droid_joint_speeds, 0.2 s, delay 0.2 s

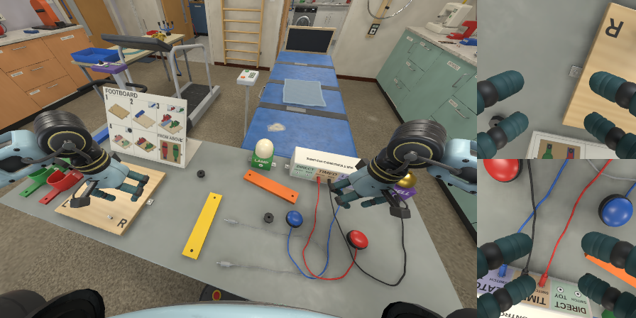R joints 114 86 -111 134 -87 91 133, 343 -301 174, 0 0 -100, -9 100 0, 32, tips 19 -23 110, 19 24 111, -19 24 111, -19 -24 110. L joints 114 90 -109 133 -86 93 134, 341 321 181, 0 0 -100, -1 100 0, 44, tips 19 30 114, 19 -30 114, -19 -30 114, -19 30 114. Torso joints 689. Base. Camera 130 2 587, 66 2 -75, 3 -100 0

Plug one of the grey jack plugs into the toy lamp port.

[-0.25, -0.85, -0.08, -0.04, -0.17, -0.41, -0.22, 0.92, 0.000, 0.023, -0.018, 0.000, -0.032, -0.016, 0.000, -0.029, -0.016, 0.000, 0.027, -0.016, -0.01, 0.00, -0.01, 0.01, -0.01, -0.01, 0.00, 0.61, 0.000, 0.000, 0.000, 0.000, 0.000, 0.000, 0.000, 0.000, 0.000, 0.000, 0.000, 0.000, 0.005, 0.000, 0.000, 0.00]
